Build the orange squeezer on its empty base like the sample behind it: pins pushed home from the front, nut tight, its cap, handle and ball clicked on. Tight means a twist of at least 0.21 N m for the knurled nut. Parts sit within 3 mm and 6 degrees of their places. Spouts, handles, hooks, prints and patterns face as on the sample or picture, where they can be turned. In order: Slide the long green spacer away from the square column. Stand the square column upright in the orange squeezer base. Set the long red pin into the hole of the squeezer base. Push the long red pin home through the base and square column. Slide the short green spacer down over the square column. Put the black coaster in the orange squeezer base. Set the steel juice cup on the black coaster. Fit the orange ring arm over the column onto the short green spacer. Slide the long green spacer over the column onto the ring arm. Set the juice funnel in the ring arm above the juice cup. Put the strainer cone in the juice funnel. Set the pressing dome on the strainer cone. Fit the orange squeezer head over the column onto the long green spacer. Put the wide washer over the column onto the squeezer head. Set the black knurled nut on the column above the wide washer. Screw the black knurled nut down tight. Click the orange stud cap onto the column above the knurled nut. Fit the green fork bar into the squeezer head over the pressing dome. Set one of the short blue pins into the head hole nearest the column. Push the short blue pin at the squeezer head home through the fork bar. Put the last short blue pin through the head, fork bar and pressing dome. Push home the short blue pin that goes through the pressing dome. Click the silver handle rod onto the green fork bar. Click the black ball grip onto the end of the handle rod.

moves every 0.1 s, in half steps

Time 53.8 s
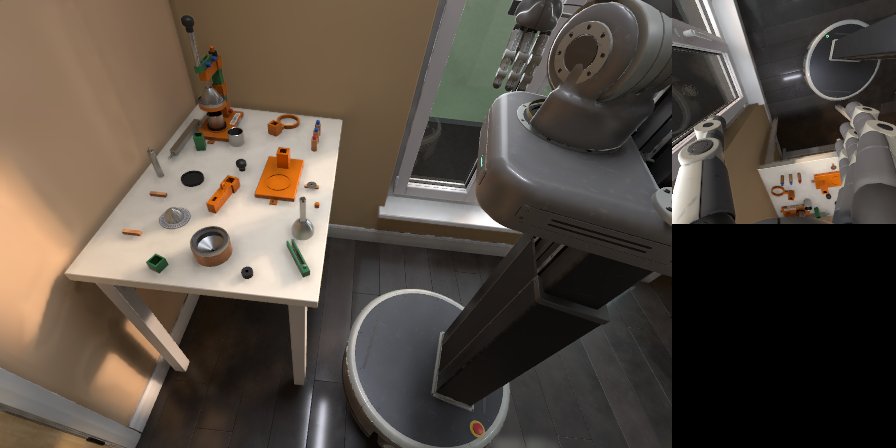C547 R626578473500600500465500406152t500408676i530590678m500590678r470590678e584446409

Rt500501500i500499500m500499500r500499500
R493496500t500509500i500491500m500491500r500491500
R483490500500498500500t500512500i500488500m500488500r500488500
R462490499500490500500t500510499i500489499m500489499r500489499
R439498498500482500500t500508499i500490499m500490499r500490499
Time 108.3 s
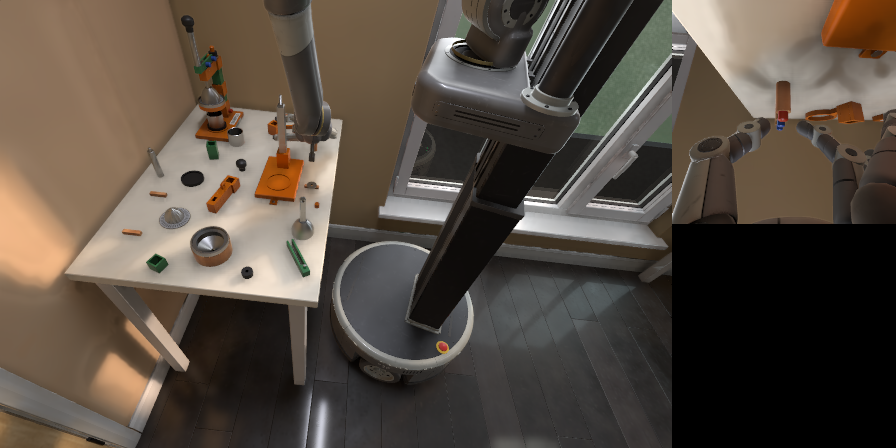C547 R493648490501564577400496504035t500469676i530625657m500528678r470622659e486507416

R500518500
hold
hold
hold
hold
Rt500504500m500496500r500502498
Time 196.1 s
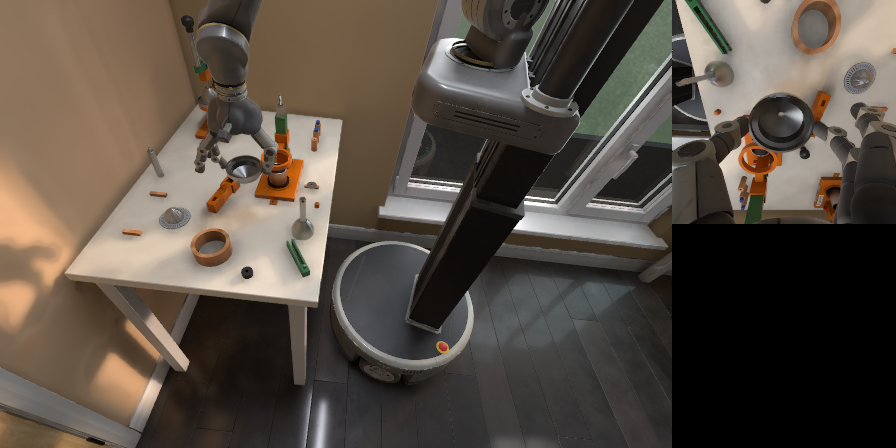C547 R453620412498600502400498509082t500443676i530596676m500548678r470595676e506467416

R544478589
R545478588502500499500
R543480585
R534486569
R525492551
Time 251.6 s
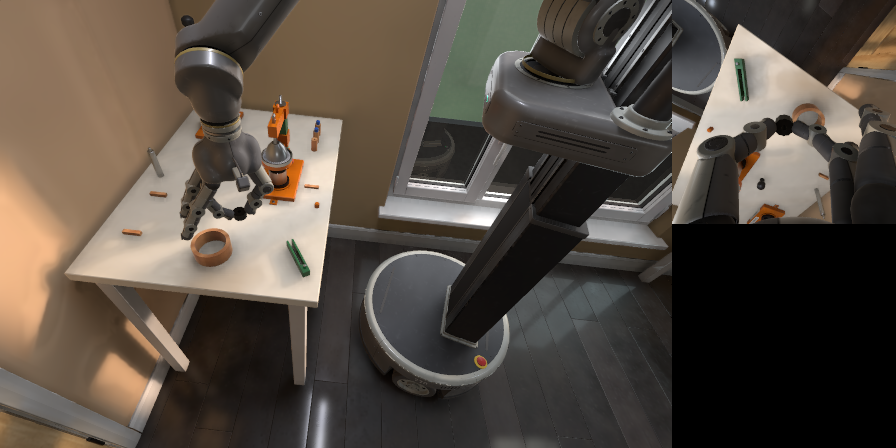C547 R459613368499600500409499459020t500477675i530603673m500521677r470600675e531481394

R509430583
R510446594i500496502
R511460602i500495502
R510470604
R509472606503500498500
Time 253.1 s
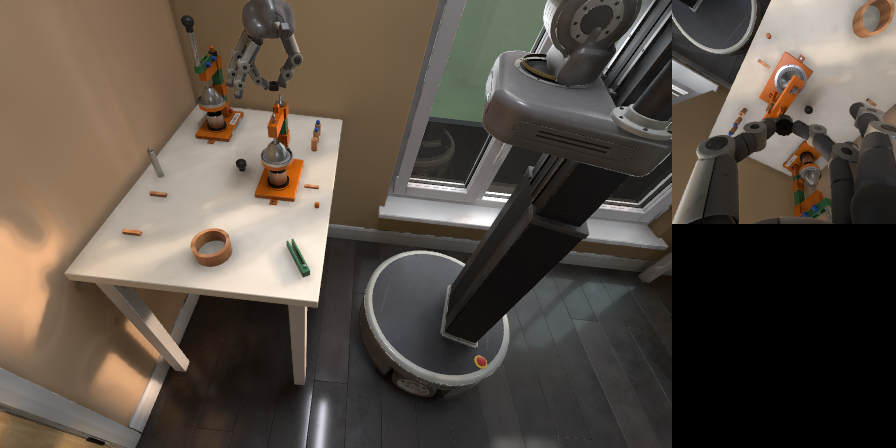C547 R468586452501600501409501458020t500477675i530594676m500521677r470599675e548461434

R506500558
R504512539502500499500
R502526523
R500540507
R501538502
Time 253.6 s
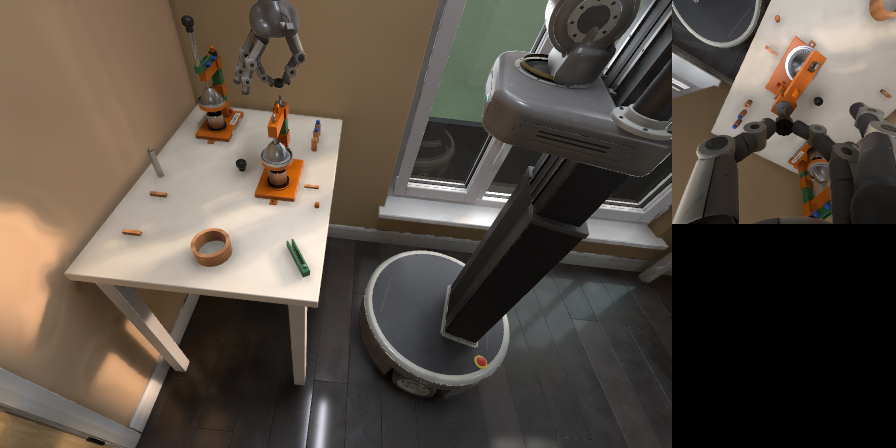C547 R469591462501600501409502458020t500477675i530594676m500521677r470599675e546464439

R500518500
hold
hold
R500500500
hold
hold
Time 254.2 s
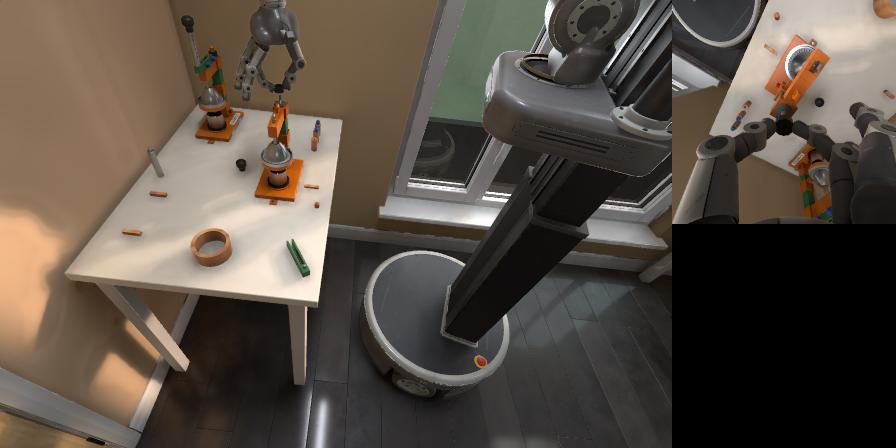C547 R469593462501600502409502458020t500477675i530594676m500521677r470599675e545465439

hold
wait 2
R502504499498500501500
R504506499500500503500
R504508499
R502508499
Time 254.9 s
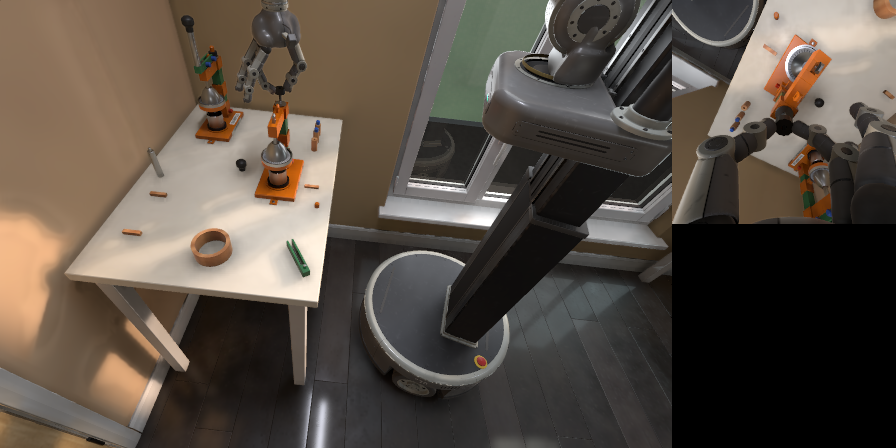C547 R470595462500600502409500458020t500477675i530594676m500521677r470599675e545465440

R500508500
R500510500
R501512502
R500516500
R498520501
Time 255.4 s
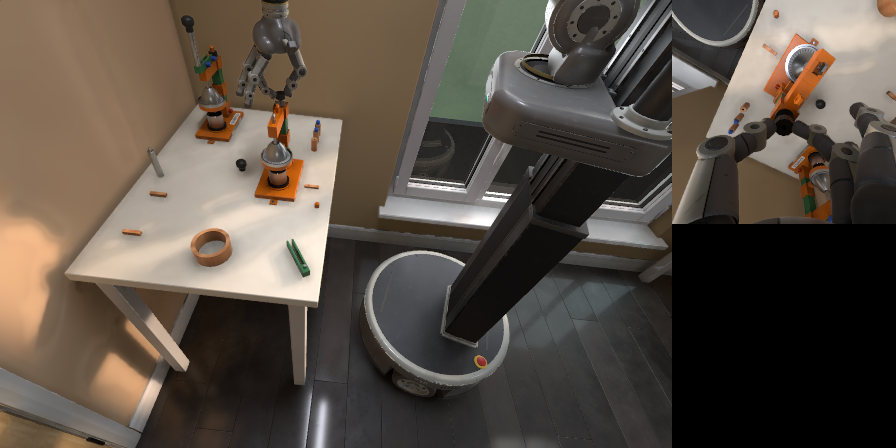C547 R470598462500600501409501458020t500477675i530594676m500521677r470599675e544466440

R500520500
R500514500
R500508500
hold
R500504500
hold
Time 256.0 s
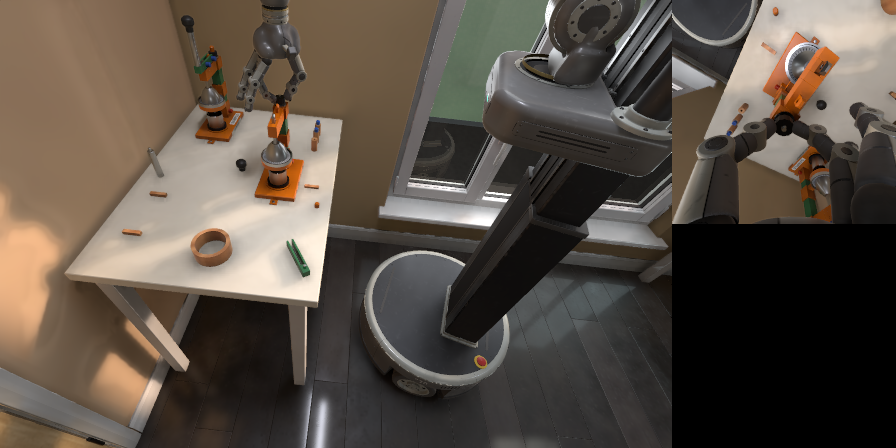C547 R470601462500600502409500458020t500478675i530594676m500521677r470599675e543468441

hold
hold
R502502499500506500500
R502502499500542500500
R500504500498580501500
R499502498498596501500e486502461
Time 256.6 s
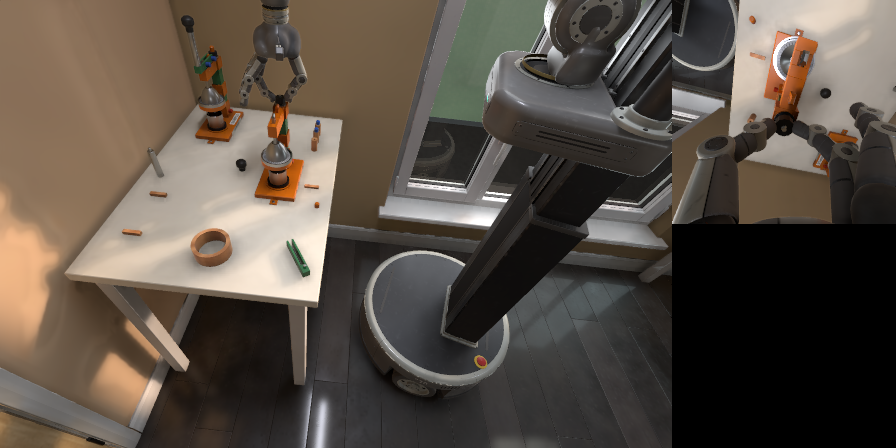C547 R470601462499600501400499497020t500478675i530594676m500521677r470599675e542468438

R500502500500598500500
R499504498500598500500
R500502500501600502500
R500502500501600502500
R500502500500598500500
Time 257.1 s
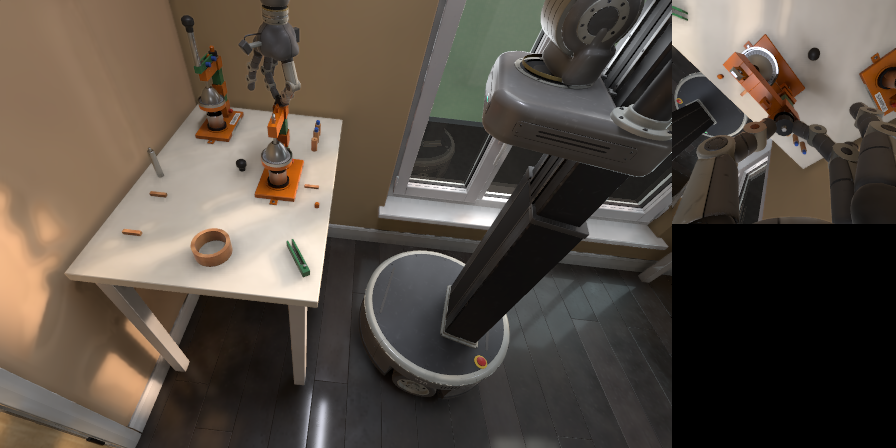C547 R470601462500600501439499579020t500478675i530595676m500521677r470599675e538469427

R500502500498598501500
R500502500500598503500
R502502499501598502500
R500502500500600500500
R499502498500600500500
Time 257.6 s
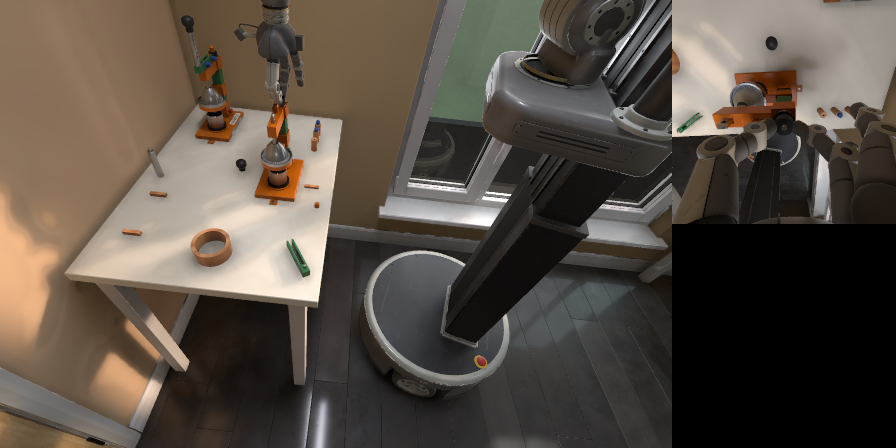C547 R470601462500600501529499596019t500478675i530595676m500520677r470599675e535471418

R500502500501598502500
R500502500501598502500
R500502500500598500500
R500502500498598501500
R500502500501598502500
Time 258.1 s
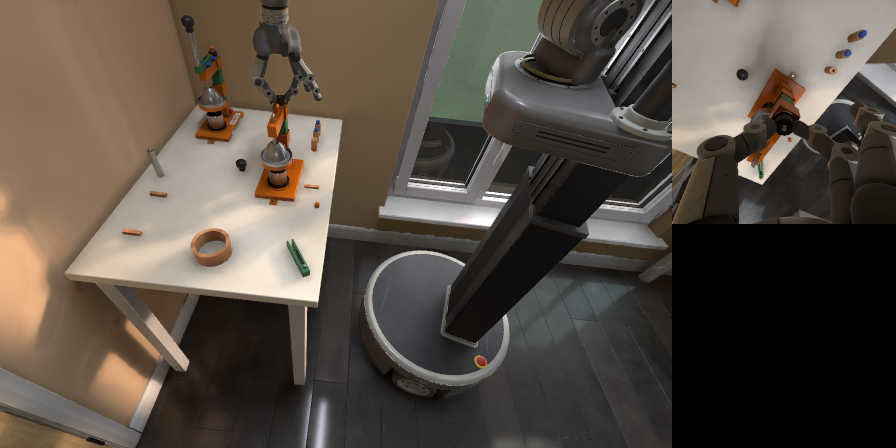C547 R470601462500600501594500533019t500478675i530595676m500521677r470599675e532477407

R500502500501598502500
R500502500501590502500
R501502502500556500500
hold
hold
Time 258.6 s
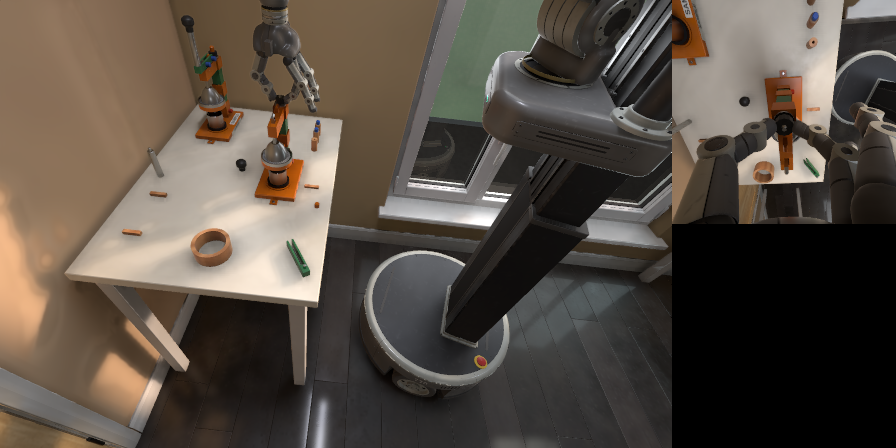C547 R470601462500600501598500480019t500478675i530595676m500521677r470599675e529482400

hold
R500492503498500501500t500509497m500487496
R501482504497494500500t500501500m500499500
R501480504497456500500t500499500m500501500
R502480503498416501500t500498500m500501499
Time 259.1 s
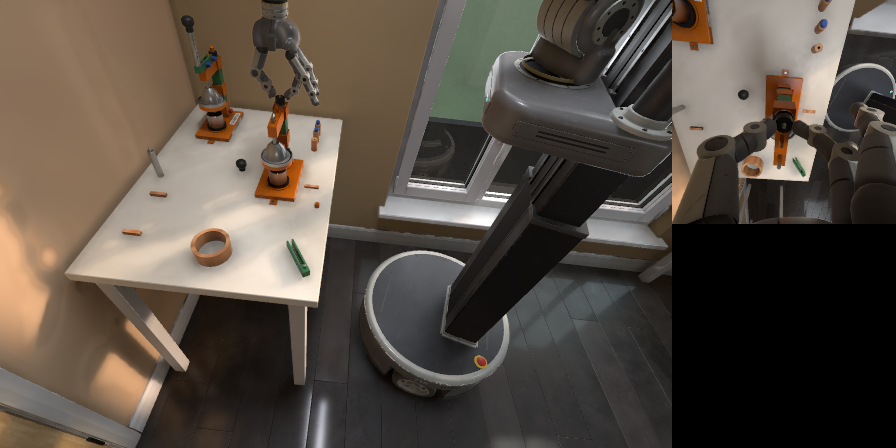C547 R470598462500600500600500504020t500478675i530595676m500521677r470599675e531479403

R501492502500402500500i500502499r500502499
R500498500500400500500t500497500i500515492m500502500r500513492
R499500498500398500500t500497501i500520489m500502501r500519488
R500500500500398500500i500520488m500502501r500518487
R501500502500400500500t500498501i500515489m500502501r500511491
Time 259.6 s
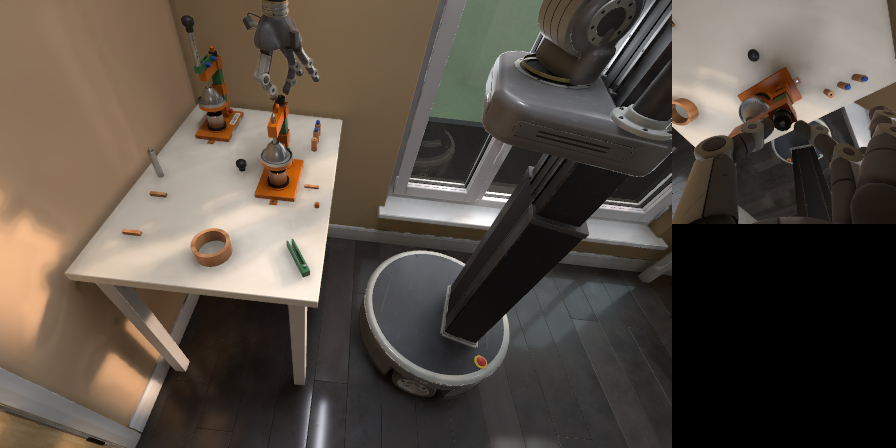C547 R470597462500600500561500579026t500474676i530614666m500524678r470616664e535472413

R500500500498400501500i500510492r500507494
R500500500498400501500r500505496
R500498500500400500500i500504497
R500498500500398500500r500501499
R502500499500398500500
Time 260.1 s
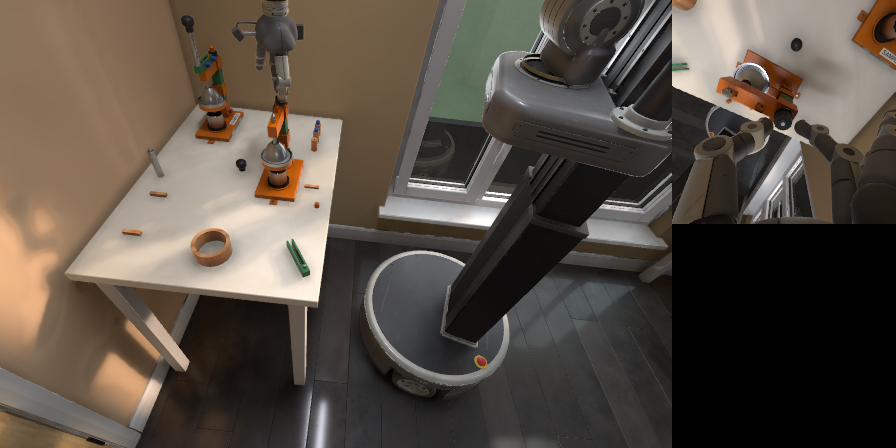C547 R470597462500600500459500591028t500473676i530625657m500525678r470623658e538468424

R501500502500400500500r500501499
R501500502500400500500
R500500500500400500500
R500500500500400500500
R500500500500400500500
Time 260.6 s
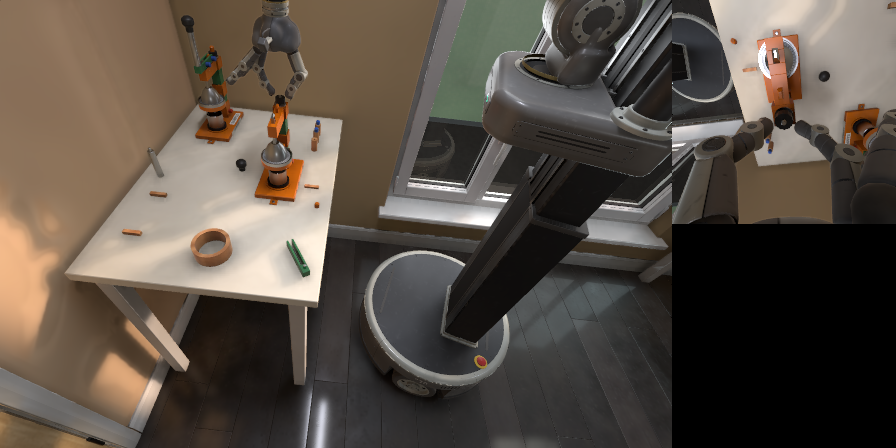C547 R470597462500600500401499517028t500473676i530625657m500525678r470623658e542466434

R500500500500400500500
R500500500500400500500
R500500500500400500500
R500500500500400500500
R501500502500400500500
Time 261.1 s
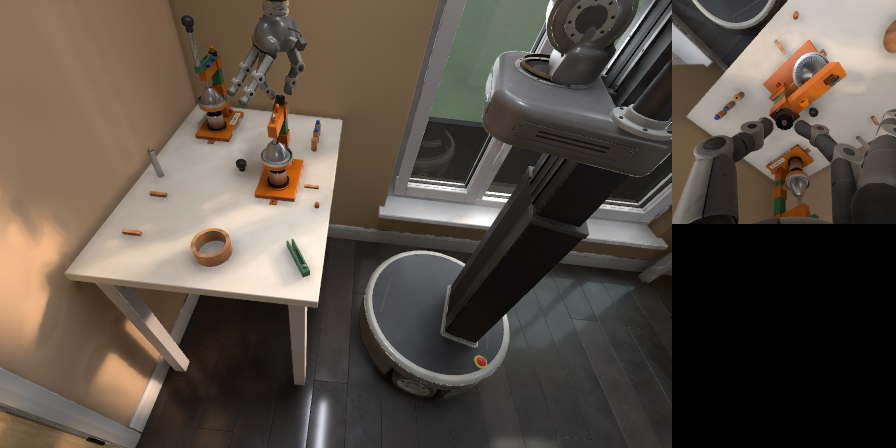C547 R470597462499600500431500428028t500473676i530625657m500525678r470623658e545467443

R501500502500400500500
R500500500500400500500
R500500500500400500500
R500500500502400499500
R500500500502398499500
